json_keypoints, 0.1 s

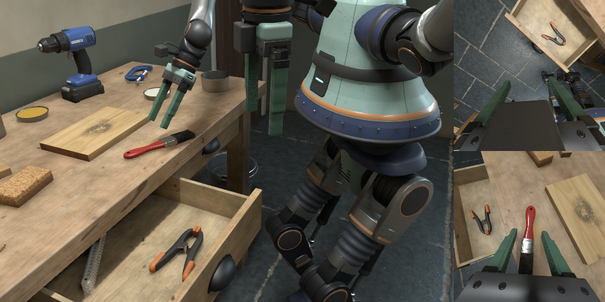R 544 -67 236, 54 19 -82, 34 -94 0, 51. L 441 339 405, 0 0 -100, 0 -100 0, 80. Camera 658 835 644, -27 -83 -49, -95 31 -1
{"right": {"points": [480.1, -90.6, 334.9, 532.2, -34.3, 236.1, 556.4, -100.6, 236.3]}, "left": {"points": [441.4, 339.2, 524.5, 441.5, 289.3, 404.5, 441.4, 389.3, 404.5]}}

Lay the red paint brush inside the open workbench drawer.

{"right": {"points": [500.3, -82.7, 301.7, 552.7, -26.7, 203.0, 576.8, -92.4, 203.4]}, "left": {"points": [441.5, 339.4, 524.5, 441.6, 289.4, 404.4, 441.5, 389.4, 404.5]}}
